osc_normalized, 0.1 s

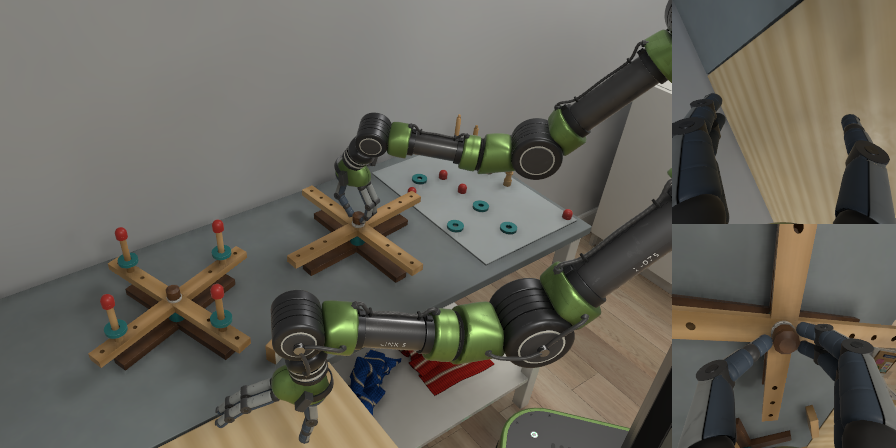R 694 -179 101, -15 5 -99, -93 34 16, 26, tips 0 -21 145, 12 22 146, -12 22 146. L 673 472 151, 49 20 -85, -78 -33 -53, 126, tips 0 75 145, 12 -74 147, -12 -74 147. Base. Camera 398 1017 1033, 22 -76 -62, -96 -29 1

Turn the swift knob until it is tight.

[-0.006, -0.001, -0.013, 0.000, 0.001, -0.139, 0.67, 0.000, 0.000, 0.000, 0.000, 0.000, 0.000, 0.000, 0.010, -0.004, 0.000, 0.000, 0.000, 0.000, 0.000, 0.000, -1.00, 0.000, 0.000, 0.000, 0.000, 0.000, 0.000, 0.000, 0.000, 0.000, 0.000, 0.000, 0.000]
